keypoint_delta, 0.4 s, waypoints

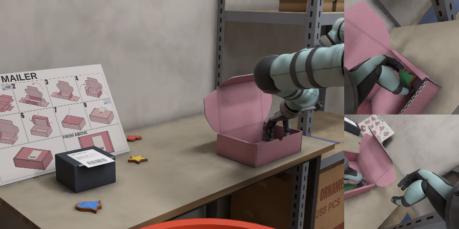R 434 242 1514, -22 98 0, -90 -20 38, 29, tips 13 18 104, 18 60 105, 3 60 105. L 348 439 1404, 0 100 0, 53 0 -85, 55, tips 13 -6 105, 18 -73 105, 3 -74 105. Base. Camera 471, 0 25 97, 100 -1 0

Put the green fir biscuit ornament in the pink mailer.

R500500500504501498496499502t500500500i500500500m500500500 L499504500492500512508500486t500489500i499506500m501505500 B500500500
